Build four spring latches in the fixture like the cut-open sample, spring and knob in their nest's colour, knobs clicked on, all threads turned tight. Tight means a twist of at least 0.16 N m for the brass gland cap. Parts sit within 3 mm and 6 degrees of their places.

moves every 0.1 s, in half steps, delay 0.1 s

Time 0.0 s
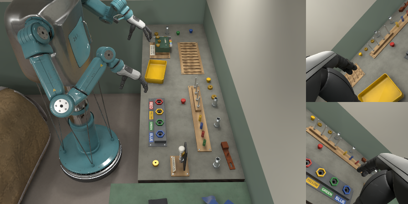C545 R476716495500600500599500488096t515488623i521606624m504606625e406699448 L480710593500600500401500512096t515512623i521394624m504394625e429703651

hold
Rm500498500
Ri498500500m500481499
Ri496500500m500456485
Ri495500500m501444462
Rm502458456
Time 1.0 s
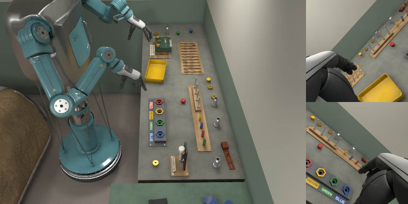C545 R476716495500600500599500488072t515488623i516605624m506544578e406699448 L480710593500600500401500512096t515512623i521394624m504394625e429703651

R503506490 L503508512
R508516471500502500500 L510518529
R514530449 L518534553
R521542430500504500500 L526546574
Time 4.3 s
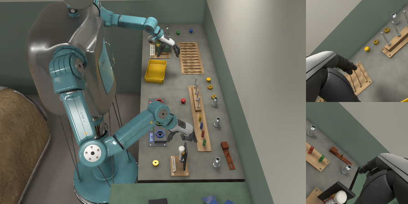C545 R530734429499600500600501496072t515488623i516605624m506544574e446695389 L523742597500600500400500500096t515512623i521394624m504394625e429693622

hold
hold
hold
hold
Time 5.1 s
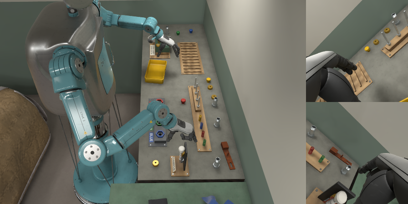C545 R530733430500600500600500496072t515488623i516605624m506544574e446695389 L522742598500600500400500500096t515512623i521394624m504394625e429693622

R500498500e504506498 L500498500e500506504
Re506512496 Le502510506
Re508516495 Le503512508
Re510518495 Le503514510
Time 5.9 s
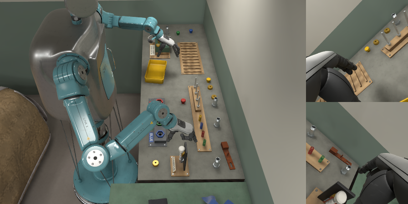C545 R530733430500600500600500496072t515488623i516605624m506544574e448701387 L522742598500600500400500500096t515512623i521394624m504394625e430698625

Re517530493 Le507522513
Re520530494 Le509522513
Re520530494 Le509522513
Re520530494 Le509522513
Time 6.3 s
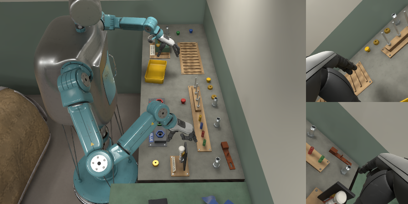C545 R530733430500600500600500496072t515488623i516605624m506544574e453709386 L522742598500600500400500500096t515512623i521394624m504394625e432704628

Re522530494 Le509522513
Re524532496 Le511522513
Re524532496 Le511522511
Re522528498 L500500500e509520509
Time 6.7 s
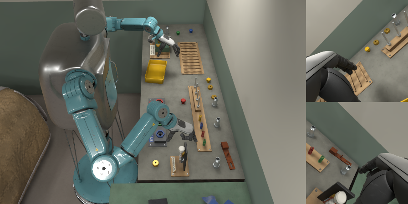C545 R530733430500600500600500496072t515488623i516605624m506544574e456714385 L522742598500600500400500500096t515512623i521394624m504394625e434707630

R500500500e520524498 Le509518507
Re518520499 L500502500e507514508
R500502500e514516499 Le506512506
R500502500e510512499 Le504510504
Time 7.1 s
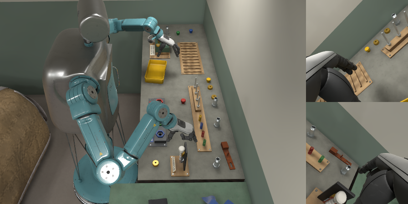C545 R530733430500600500600500496072t515488623i516605624m506544574e460719384 L522742598500600500400500500096t515512623i521394624m504394625e436711632

Re508508499
hold
hold
hold
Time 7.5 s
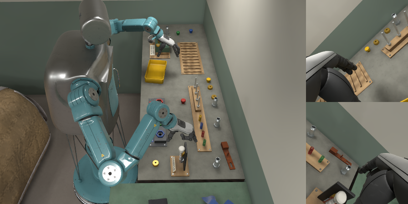C545 R530733430500600500600500496072t515488623i516605624m506544574e462721384 L522742598500600500400500500096t515512623i521394624m504394625e436712632

hold
hold
R522508500t500503501i500498501
R546514498500502500500t500508501i499492501
R572522498500504500500t500511501i499489501
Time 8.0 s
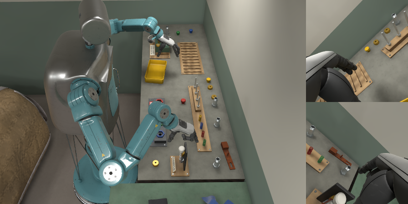C545 R532734430499600500600501496070t515489623i516604624m506544574e462721385 L522742598500600500400500500096t515512623i521394624m504394625e436712632

R590528499500506500500t500512501i500488501
R602534498500506498500t500512500i500487500
R604540498500506498500t500512500i500487500
R602548496500506498500t500511500i500489500
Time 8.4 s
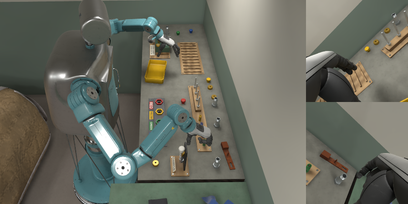C545 R551740429499600500600501492047t515504625i515588625m506544574e472723392 L522742598500600500400500500096t515512623i521394624m504394625e436712632

R596556496498506498500t500512500i500494500
R582568498498506498500i500495500
R566574499t500502500i500496500
R540568499t500502500
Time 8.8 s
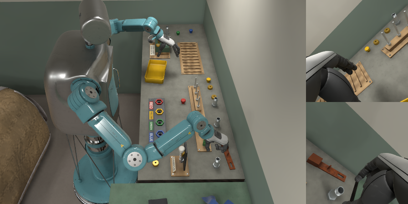C545 R570752429499600500599501488030t515516625i515579625m506544574e481724402 L522742598500600500400500500096t515512623i521394624m504394625e436712632

R518552499500502498500t500502499i500495499
R506530500t500513498i501486498m500500497
R502512498t500502500i500497500m500499500
Rt500498501i500504501m500500501
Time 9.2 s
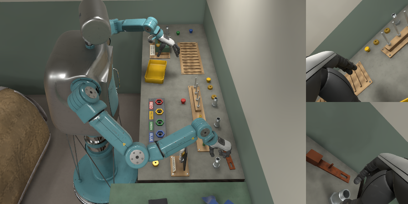C545 R574761429499600500599501487019t515523624i516569624m506544573e482726407 L522742598500600500400500500096t515512623i521394624m504394625e436712632

Rt500494501
hold
hold
hold
R500512500t500505500i500497500
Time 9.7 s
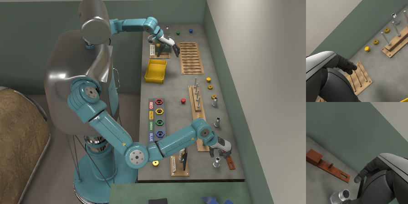C545 R574761428500600500599500487027t515518625i515576626m506544574e482726407 L522742598500600500400500500096t515512623i521394624m504394625e436712632

R498526500t500507500i500495500
R498534502i500495500
R500534502t500505500i500494500
R500534500t500505500i500494500
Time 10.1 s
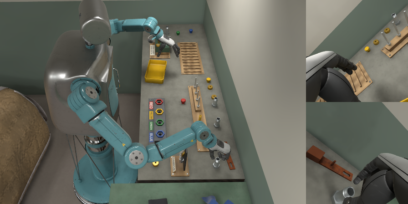C545 R573766428499600500599500487018t515524625i516571626m506544574e481728407 L522742598500600500400500500096t515512623i521394624m504394625e436712632

R500528500500500498500t500505500i500494500
R500518500t500505500i500494500
Rt500505500i500494500
Rt500499500i500494500
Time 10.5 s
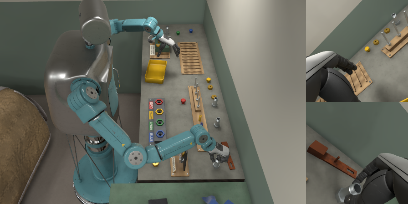C545 R573771428500600500599500487010t515529625i516565626m506544574e480730408 L522742598500600500400500500096t515512623i521394624m504394625e436712632

Rt500504499i500495499
Rt500510497i501490497m500500497
Rt501517495i502486495
Rt502517495i503485495m500500497
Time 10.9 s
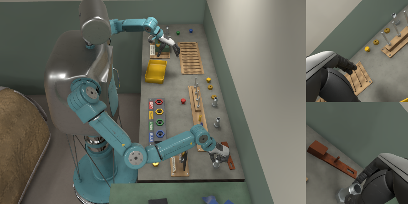C545 R573771428500600500599500487009t515529625i515562626m506544573e480730408 L522742598500600500400500500096t515512623i521394624m504394625e436712632

Rt502518495i503484495m500500497
Rm500500497
R498490502500498500500m500500497
R496472504i502484494m500500497
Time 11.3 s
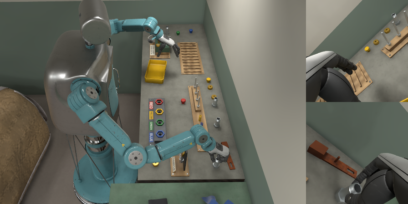C545 R573771428500600500599500487008t515530624i516562626m506544569e480730408 L522742598500600500400500500096t515512623i521394624m504394625e436712632

R483456517500490500500
R459452541500478502500i502483494m500500497
R439460561498468504500
R429472570498462506500m500500497e482500475
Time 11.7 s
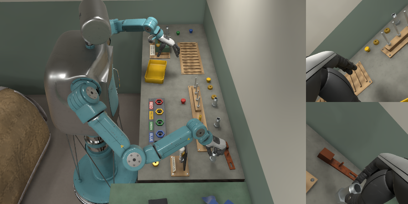C545 R566762436499600499600501501008t516530625i515562626m506544566e478729405 L522742598500600500400500500096t515512623i521394624m504394625e436712632

R426482574498458506500
R422488574498458506500
R422490576499458508500m500501498
R424492576501458508500
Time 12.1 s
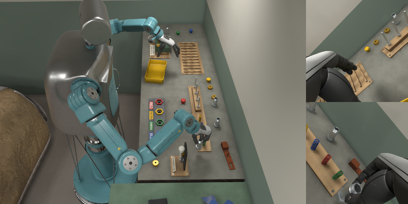C545 R552759449497600497597504526008t516530625i515562626m506544564e475730402 L522742598500600500400500500096t515512623i521394624m504394625e436713632

R424494576501458508500
R424494576501458508500
R424492578501458508500
R424492576503460508500
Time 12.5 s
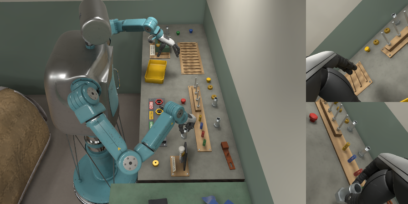C545 R536758465493600495584509553008t516530625i515562626m506545562e474731402 L522742598500600500400500500096t515512623i521394624m504394625e436713632

R424494574503460508500
R424496574503460508500
R428496574501460508500
R431500572503462508500
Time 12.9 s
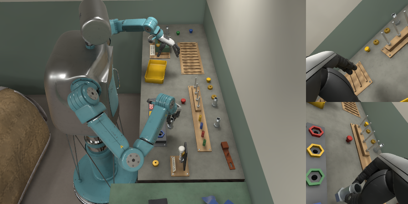C545 R520757480489599494565512575008t516530625i515562626m506545562e476733407 L522742598500600500400500500096t515512623i521394624m504394625e436713632

R440506559502468506500
R455514542502478506500
R476514524500486504500
R491508511
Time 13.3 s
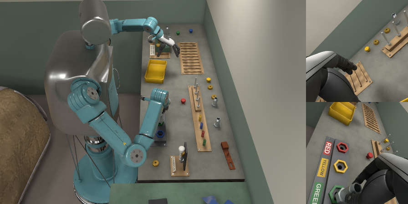C545 R509759492487599492547513587008t516530625i515562626m506545562e477736414 L522742598500600500400500500096t515512623i521394624m504394625e436713632

hold
hold
hold
R502504500502492502500
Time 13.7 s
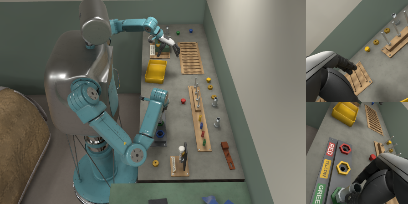C545 R508759492487599492546513588008t516530625i515562626m506545562e478736414 L522742598500600500400500500096t515512623i521394624m504394625e436713632

R502510502504484502500
R504512502504486502500t500517495
R504510504
R506508504
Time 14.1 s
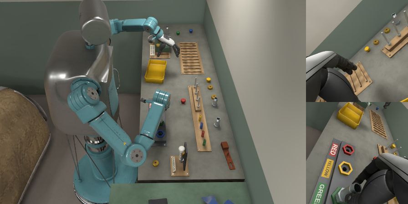C545 R509761492486599493539512591008t515530625i515562626m506545562e477736413 L522742598500600500400500500096t515512623i521394624m504394625e436713632

R504508504500500498500
R500508500504500494500
R494506496507500487500
R491506493509500485500
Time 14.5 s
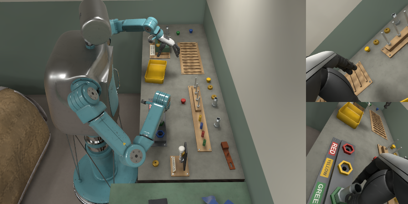C545 R510763493489599494539510592008t515530625i515562626m506545562e477737413 L522742598500600500400500500096t515512623i521394624m504394625e436713632

R489508493509500485500
R492506495507500487500
R494504496505500492500
R496502498
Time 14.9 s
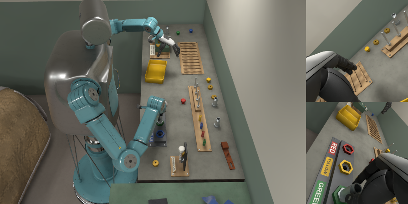C545 R508764492499600500540501592008t515530625i515562626m506545562e471739408 L522742598500600500400500500096t515512623i521394624m504394625e436713632

hold
hold
R500500500500502500500t501513496i502487496
R500500500500504500500t500504499i501496499
Rt500499500i500501500
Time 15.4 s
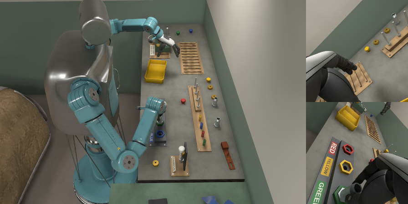C545 R508765492500600501541499591008t515530625i515562626m506545562e469739408 L522742598500600500400500500096t515512623i521394624m504394625e436713632

R500498500t500499500i500501500
R500482500t500498500i500502500
R502458500t500498500i500502500
R506432502500502500500t500495500i500505500m500500502
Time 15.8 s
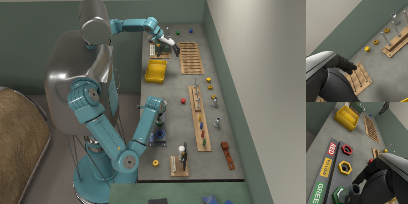C545 R508762492500600501541499591012t515528625i515565626m506545562e470739408 L522742598500600500400500500096t515512623i521394624m504394625e436713632

R516414501500506500500t500490500i500510500
R542418501500512500500i500510500m500498507
R568432499500518500500m500498508
R590460499498524500500m500499508
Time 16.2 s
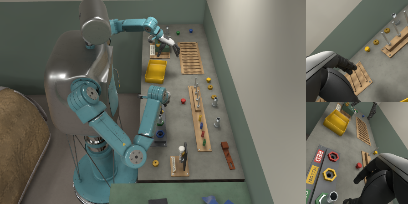C545 R514746492500600501547499588025t515519625i515575626m506544567e478734410 L522742598500600500400500500096t515512623i521394624m504394625e436713632

R602486500498528500500m500500505
R606508500500530500500
R606520498500530498500
R606526498500530498500m500500501
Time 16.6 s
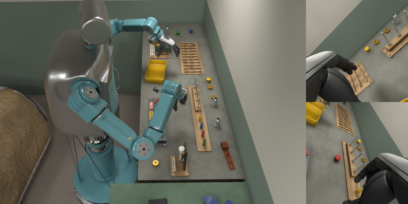C545 R534744491499600500563500577027t515518625i515576626m506543573e486729417 L522742598500600500400500500096t515512623i521394624m504394625e436713632

R604528500500530498500
R604530500500530498500
R604532498500530498500
R606532498500530498500
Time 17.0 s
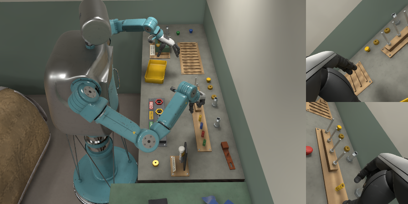C545 R556749491499600500578501562027t515518625i515576626m506543574e491726425 L522742598500600500400500500096t515512623i521394624m504394625e436713632

R604532500500530496500
R598536500498528496500
R590538499498526498500
R568536499500518498500
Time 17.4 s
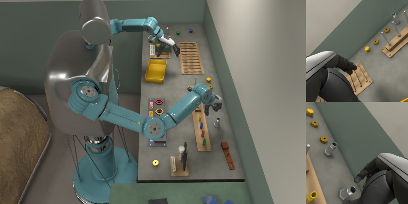C545 R577756491499600500589501545027t515518625i515576626m506543574e497721437 L522742598500600500400500500096t515512623i521394624m504394625e436713632

R542530499500512496500
R520520496
hold
R502502500
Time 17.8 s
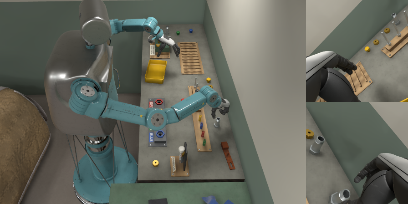C545 R585761491500600500592500538027t515518625i515576626m506543574e500716445 L522742598500600500400500500096t515512623i521394624m504394625e436713632

R500500500500500500500
R500500500
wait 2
R500514500t501506500i500493500
R500528500
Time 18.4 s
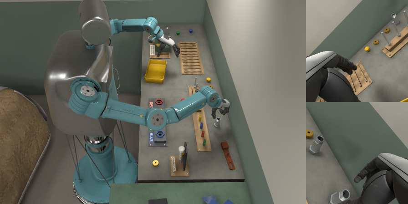C545 R585761491500600500592500538027t515518625i515576626m506543574e500716445 L522742598500600500400500500096t515512623i521394624m504394625e436713632

R500536500i500493500
R502534500t500505500i500492500
R500534500t500505500i500493500
R500530500t499505500i500492500
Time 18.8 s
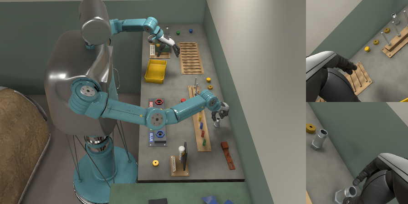C545 R585768491500600500592500538015t516524625i515567626m506543574e499717447 L522742598500600500400500500096t515512623i521394624m504394625e436713632

R500518500t500505499i501492499
Rt500505499i500497499
Rt500504499i500494498
Rt501509498i502488497m500500498
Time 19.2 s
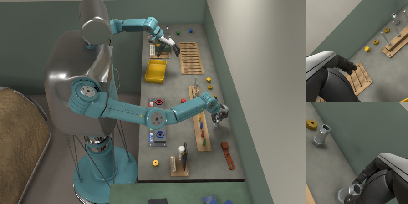C545 R585771491500600500592500539010t515528624i515562626m506543574e499718448 L522742598500600500400500500096t515512623i521394624m504394625e436713632

Rt501515496i503482494m500500497
Rt501516495i503482494m500500497
Rt502517495m500500497
Rm500500497
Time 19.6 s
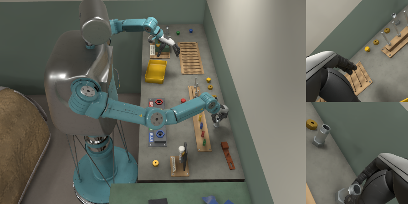C545 R585771491500600500592500538009t515528624i516560626m507543571e499718448 L522742598500600500400500500096t515512623i521394624m504394625e436713632

Rm500500497
R500490500m500500497
R500470500
R492442505m500500497
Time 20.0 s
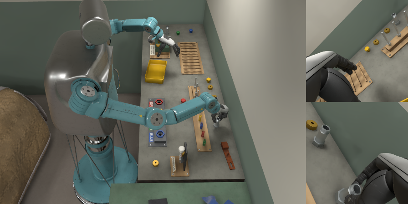C545 R585770491500600500592500538009t515528624i516560626m507544568e499718448 L522742598500600500400500500096t515512623i521394624m504394625e436713632

R479418512500500502500
R458418521502498504500m500500497
R435430535502496504500e494512470
R415454543502496504500e488522475
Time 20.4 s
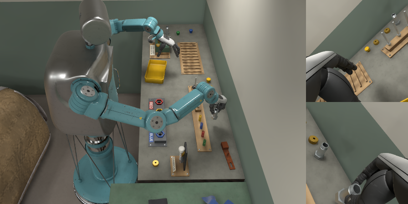C545 R579755494499600501592500539009t515528624i516560626m507544565e499718443 L522742598500600500400500500096t515512623i521394624m504394625e436713632

R405474548502496506500m500501498
R402492550503494508500
R402504552503494508500
R402508552504494506500
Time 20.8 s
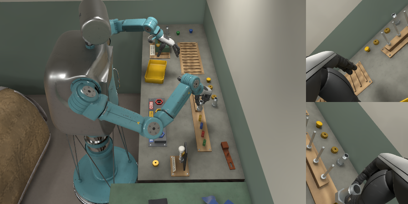C545 R559750504496600502591503542009t515528624i516560626m507545563e495724439 L522742598500600500400500500096t515512623i521394624m504394625e436713632

R402510552504496506500
R402510550502496506500
R402510552502494506500
R402510552502494506500
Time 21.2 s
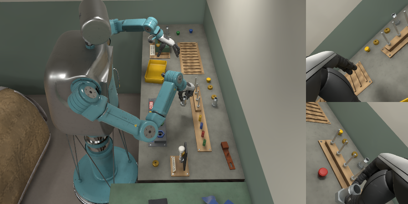C545 R539752514493600505589504545009t515528624i516560626m507545563e490731441 L522742598500600500400500500096t515512623i521394624m504394625e436713632

R402512550504494506500
R406514550505494508500
R409518547e476522524
R425520540502496504500
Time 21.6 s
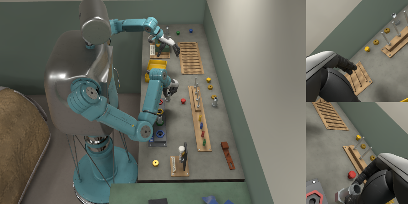C545 R519755525488599507587507549009t515528624i516560626m507545563e484738446 L522742598500600500400500500096t515512623i521394624m504394625e436713632

R446522528502496504500
R469518516
hold
hold
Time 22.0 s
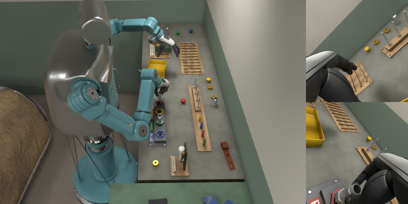C545 R509759530487599508586508551009t515528624i516560626m507545563e480741449 L522742598500600500400500500096t515512623i521394624m504394625e436713632

hold
R502502498502506502500
R502506498502510502500
R502508500502512502500
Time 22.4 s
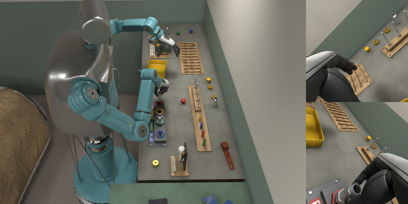C545 R509759530486599509587508548009t515528624i516560626m507545563e479742449 L522742598500600500400500500096t515512623i521394624m504394625e436713632

R504508500502512502500
R504510500502508502500
R506508498
R506508496
